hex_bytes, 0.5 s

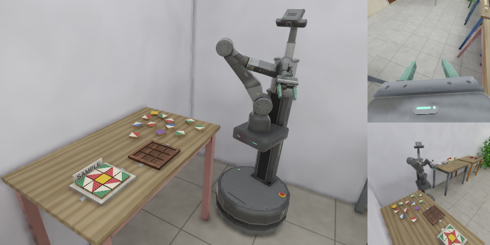R 550 400 1164, -15 58 -80, -99 -11 10, 67. Base. Camera 666, 0 43 90, 100 -1 0

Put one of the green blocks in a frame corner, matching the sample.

717BD087A47878AABB646800800800
